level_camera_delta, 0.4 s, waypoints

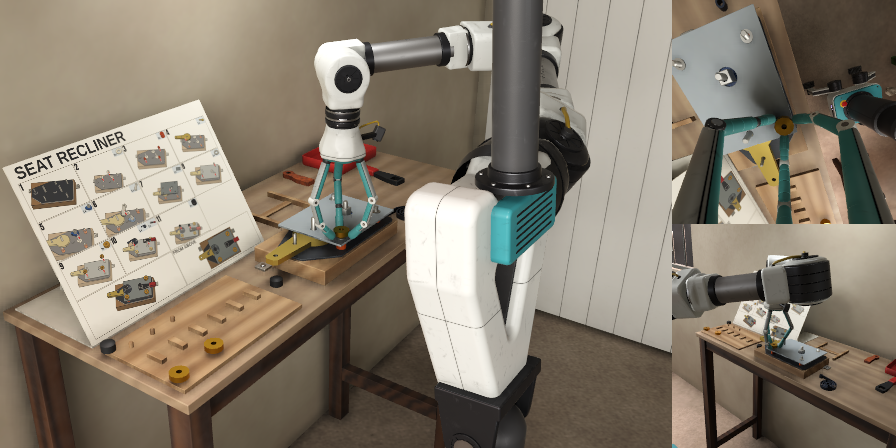R 16 639 1274, 0 100 0, 11 0 -99, 29, tips 0 -21 199, 18 11 199, -18 11 199. Base. Camera 708, 0 44 90, 100 -1 0

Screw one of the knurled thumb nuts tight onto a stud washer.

R500501499500376500505t500498501i503501500m497501501 B500500500
